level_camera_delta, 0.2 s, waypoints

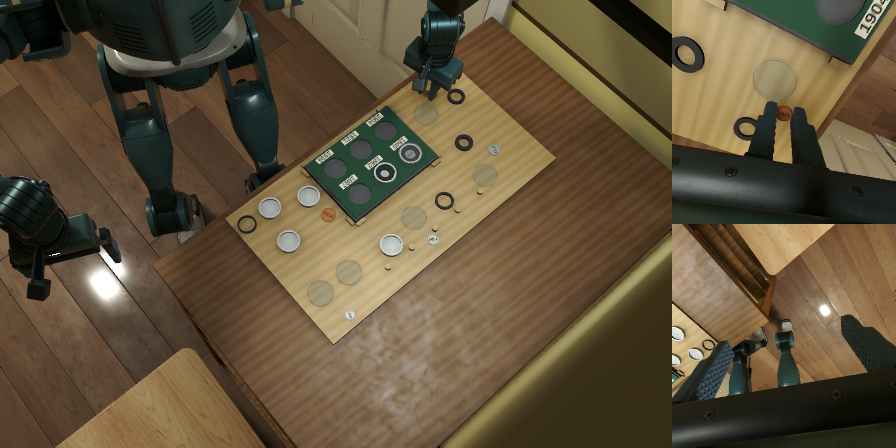R -390 1046 379, 0 100 0, -96 0 -27, 110. L 207 1269 851, 1 100 0, -79 1 62, 16. Base. Camera 2141, 1 92 40, 100 -1 0

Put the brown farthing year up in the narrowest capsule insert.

R500500500 L481501464500535500497 B500500500
